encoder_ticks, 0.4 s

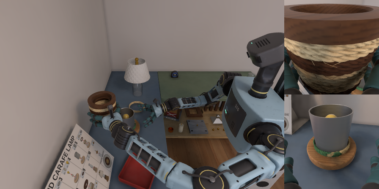R joints 4 33 -24 117 6 -32 116, 569 -144 845, 91 33 -26, 35 -94 0, 112, tips 18 -79 123, 19 79 123, -19 80 123, -19 -79 123. L joints 88 39 -88 73 -35 20 -148, 709 74 1045, 62 -76 -18, -77 -63 0, 112, tips 18 67 130, 19 -69 129, -19 -66 130, -19 66 130. Torso joints 600. Base. Camera 447 635 1559, 12 -81 -57, -99 -14 -1
2088,2420,1779,3382,2119,1680,3369,112,18,-79,123,19,79,123,-19,80,123,-19,-79,123,3052,2492,1051,2875,1649,2277,361,112,18,67,130,19,-69,129,-19,-66,130,-19,66,130,600,0,0,2048

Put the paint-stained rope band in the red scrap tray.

2262,2298,1701,3108,2113,1757,3335,112,18,-79,123,19,79,123,-19,80,123,-19,-79,123,3051,2493,1052,2877,1649,2276,360,105,19,44,135,19,-31,135,-19,-33,136,-19,31,136,600,0,0,2048
